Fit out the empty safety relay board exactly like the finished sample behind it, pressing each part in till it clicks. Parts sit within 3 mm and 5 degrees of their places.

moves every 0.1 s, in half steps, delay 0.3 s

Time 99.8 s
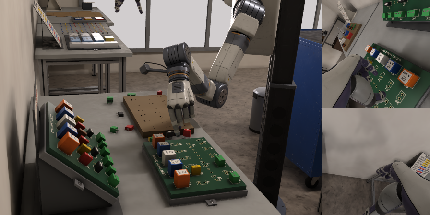C520 R463555733500600500401500517096t515488623i521606624m504606625r487607622l472604602e538513795 L514613521518598494513503599027t515482624i515424626m506457574r490460566l479461560e550612601

L460504632496540482500
L461504630494540483500
L460504632492540483500
L460504632492540483500
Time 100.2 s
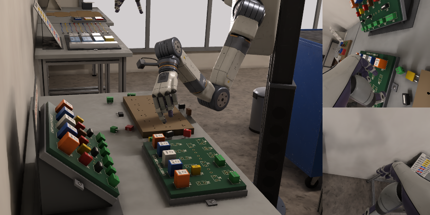C520 R463555733500600500401500517096t515488623i521606624m504606625r487607622l472604602e538513795 L506613546528595485539503592027t515482624i515424626m506457574r490460566l478461560e553619612

L460502632490540485500
L460504632490540485500
L462504632488540485500
L462502632488540485500
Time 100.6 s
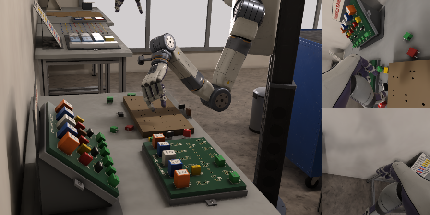C520 R463555733500600500401500517096t515488623i521606624m504606625r487607622l472604602e538513795 L499613570533590472562502579027t515482624i515424626m506457574r490460566l479461560e557623622

L463502629486540488500
L461502630487540490500
L461504630485540492500
L463504629485540492500
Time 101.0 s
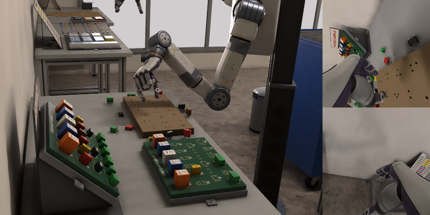C520 R463555733500600500401500517096t515488623i521606624m504606625r487607622l472604602e538513795 L492613595531584456581501559027t515482624i515424626m506457574r490460566l478461560e559625630

L465504627485538492500
L463502629483540494500
L463504629483540496500
L467512627483540496500
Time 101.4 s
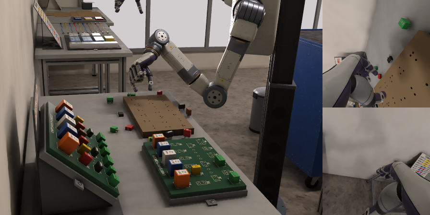C520 R463555733500600500401500517096t515488623i521606624m504606625r487607622l472604602e538513795 L484614619522577440593501536027t515482624i515424626m506457574r490460566l478461560e559625638

L468520617484536498500
L472536602486532498500e500498518
L478550581490526499500e498500498
L486558554494518499500e505502487
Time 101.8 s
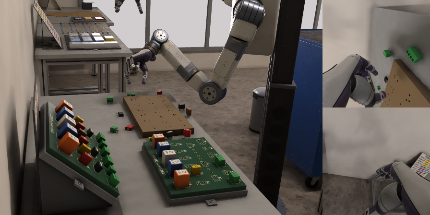C520 R463555733500600500401500517096t515488623i521606624m504606625r487607622l472604602e538513795 L477615643507568427599500510027t515482624i515424626m506457574r490460566l478461560e557624645

L493556529498510500500
L497546512500504500500
L498532504
L498518500
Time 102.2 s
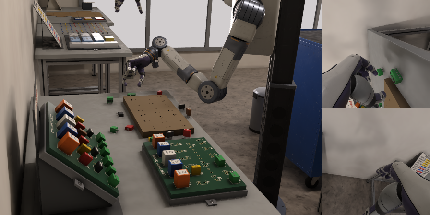C520 R463555733500600500401500517096t515488623i521606624m504606625r487607622l472604602e538513795 L472624658496563422600500495027t515482624i515424626m506457574r490460566l479461560e557624647

hold
hold
hold
L502508498
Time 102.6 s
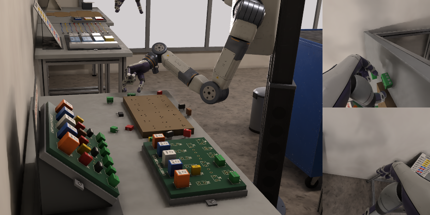C520 R463555733500600500401500517096t515488623i521606624m504606625r487607622l472604602e538513795 L472629659495563422600500494027t515482624i515424626m506457574r490460566l479461560e559625646

L502516498
L500522498
L500522500
L500518500
L500512500
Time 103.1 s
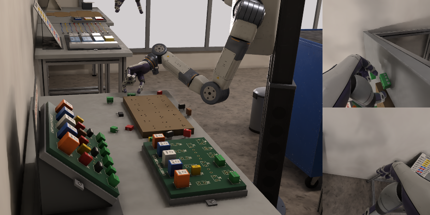C520 R463555733500600500401500517096t515488623i521606624m504606625r487607622l472604602e538513795 L472631658495563422600500494027t515482624i515424626m506457574r490460566l479461560e559625646

hold
hold
hold
Lt500494500i500505500
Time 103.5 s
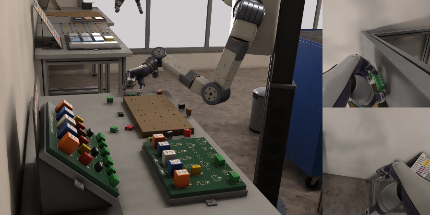C520 R463555733500600500401500517096t515488623i521606624m504606625r487607622l472604602e538513795 L472634658495563422600500494027t515482624i515424626m506457574r490460566l479461560e561625645

hold
Li500505500
Lt500496500i500506500
Lt500496500
Lt500499500i500502500
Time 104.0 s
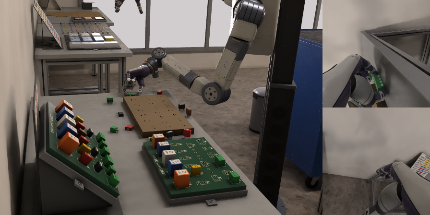C520 R463555733500600500401500517096t515488623i521606624m504606625r487607622l472604602e538513795 L472635658495563422600500494021t515478624i515428626m506457574r490460566l479461560e561625645

Lt500494498i500507498m500500499r500500499l500499499
Lt501489497i501512497m501500497r500500497l501500497
Lt501485496i502514496l501499497
L500492500t501486497m500500497r500500497
L500482500t501485497i502514497m500500497r500500497l501499497
L501466494502498500500m500500497
L506454483506492499500m500500497r500500497l500500498
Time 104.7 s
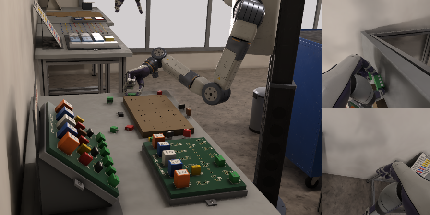C520 R463555733500600500401500517096t515488623i521606624m504606625r487607622l472604602e538513795 L472634658495563422600500494016t515475624i515431625m507457572r490460564l479461557e561625645

L519446455516480500500t501486497i501515496m500500497r500499497l500500498
L534448427526468501500
L546460400535458504500m500500497r500499498l500499498
L553472385539452505500e518508482
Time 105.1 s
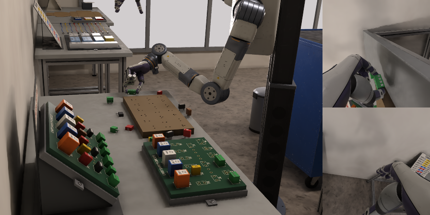C520 R463555733500600500401500517096t515488623i521606624m504606625r487607622l472604602e538513795 L472629657497564423600500495016t515475624i516431626m507457568r490460560l479460554e559625646

L556482376539448509500
L558490376540448513500m500499498r500499498l500499499
L559494374538446518500
L561494376537448520500
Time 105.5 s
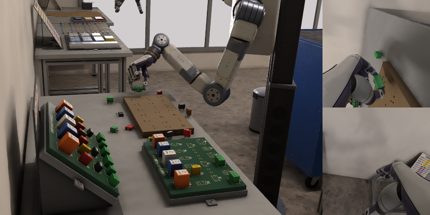C520 R463555733500600500401500517096t515488623i521606624m504606625r487607622l472604602e538513795 L481621641512579440598500520016t515475624i514431625m507457565r490459558l478459552e561626645

L561494374535448522500m500499500r499499499
L563494373533446526500
L563494373530446531500
L564496377526448531500
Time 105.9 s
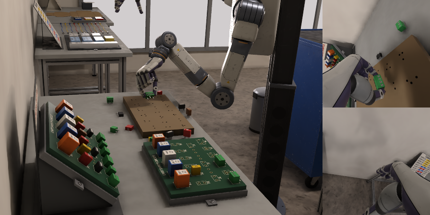C520 R463555733500600500401500517096t515488623i521606624m504606625r487607622l472604602e538513795 L492620618519593469585500553016t515475624i514431625m507456563r490458556l478458551e567627642

L566496377524448533500
L568496379520448536500e507502489
L568496377517446540500e505500489
L568498379515446540500
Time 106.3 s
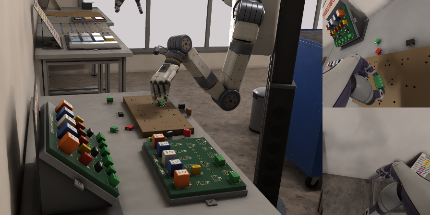C520 R463555733500600500401500517096t515488623i521606624m504606625r487607622l472604602e538513795 L504620594506600495562500579017t515475624i514431625m507455563r490457556l478458551e570628641

L568498381511446541500
L568500383507448541500
L567500385503448542500
L563500390501448540500
